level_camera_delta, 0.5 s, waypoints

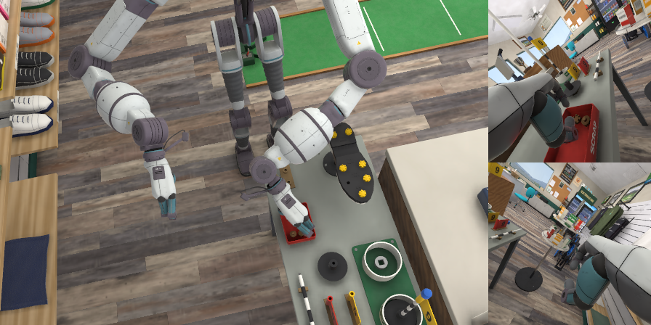R -324 1263 532, 2 93 -37, 16 -37 -91, 13, tips 24 35 134, 26 82 136, 9 54 93. L 70 1451 531, 29 94 -18, -61 33 72, 13, tips 24 -34 133, 26 -82 136, 9 -54 93. Base. Camera 2255, -7 88 48, 100 8 0

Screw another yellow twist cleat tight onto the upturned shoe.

R500500500500500500501t500500500i500499500m500500500 L489476570489504516500t500501500i500500500m500500500 B500500500
